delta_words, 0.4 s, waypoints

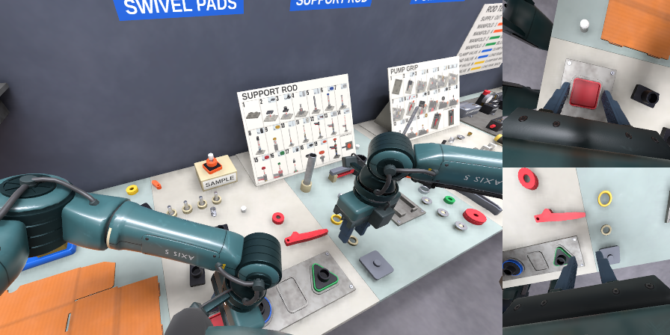R 220 429 285, 0 100 -1, 91 0 41, 35. L -60 508 134, -35 93 -14, -40 -1 92, 60. Base. Camera 536, 0 65 76, 100 0 0

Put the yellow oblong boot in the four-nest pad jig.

R right 0 L left 45 up 31 near 6 cw 3 tipright 1 B500500500
